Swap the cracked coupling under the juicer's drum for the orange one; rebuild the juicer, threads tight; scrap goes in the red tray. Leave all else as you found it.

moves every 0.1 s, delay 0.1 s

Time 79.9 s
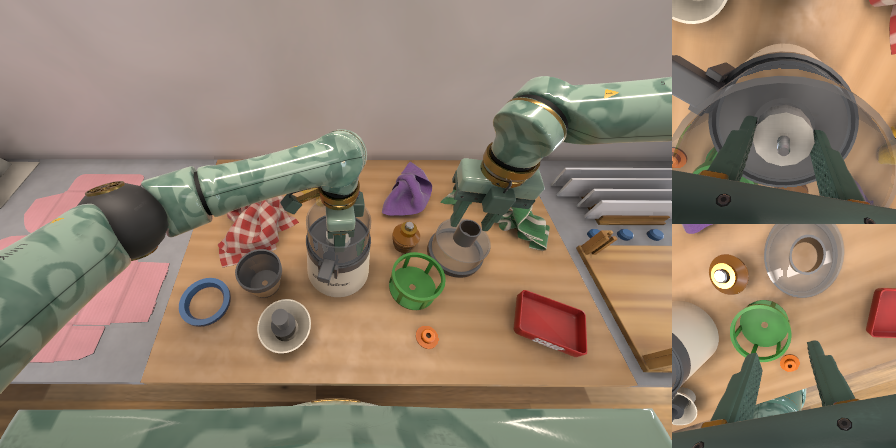C555 R557612324500600500598500483044e611527285 L499633332500600500494500600050e433575301 E500554

L500499499500457500500
L500499499501446500500
L500499499501444500500
L500499500501443500500
L500499500500443500500
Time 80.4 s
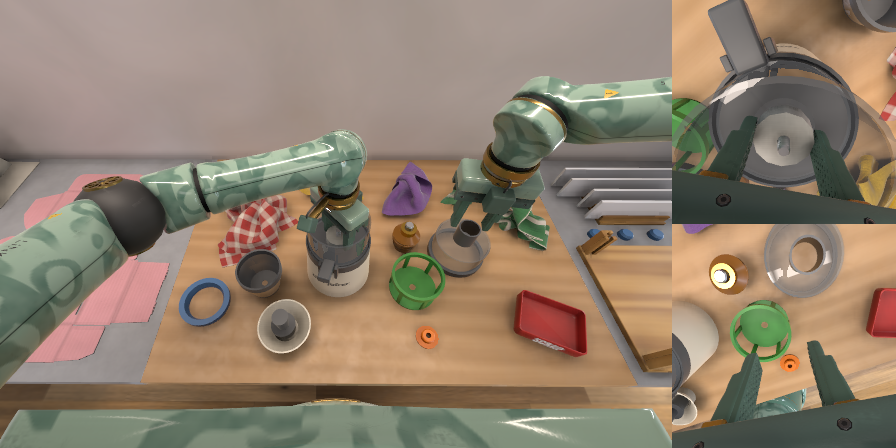C555 R557612324500600500598500483044e611527285 L499633331500600500429500571050e433573302 E500554

L500499500500443500500
L500499500500444500500
L500499500501442500500
L499499500501442500500
L499499500500443500500
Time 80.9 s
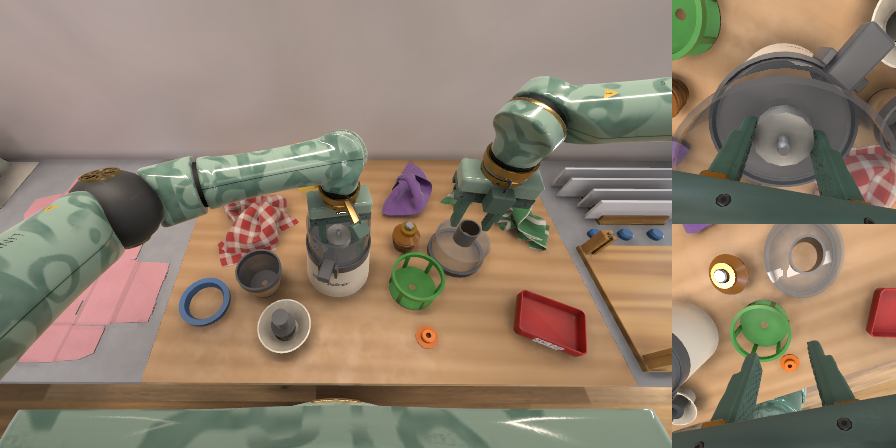C555 R557612324500600500598500483044e611527285 L499633331500600500403500476050e433571303 E500554

L499499500500443499500
L499499500500443499500
L499499500501443500500
L499499500501444500500
L499499500501443500500
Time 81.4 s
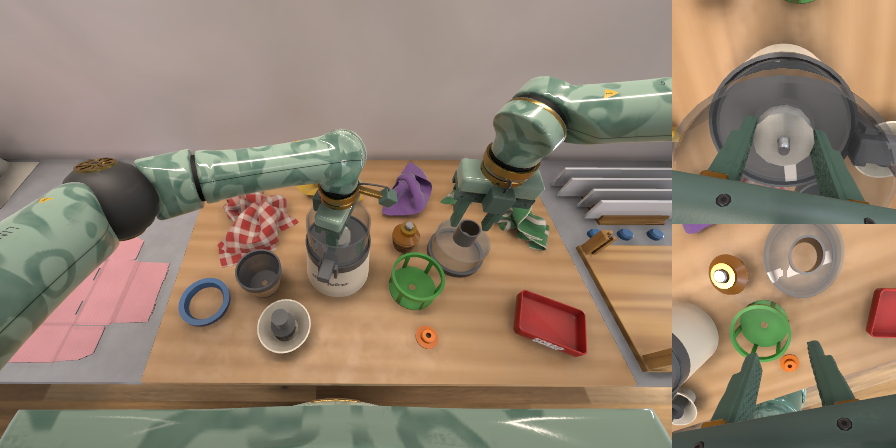C555 R557612324500600500598500483044e611527285 L499633331500600499471499404050e433568304 E500554

L499499500501443500500
L499499499501443500500
L499499499500443500500
L499499499500444500500
L499499499500444500500
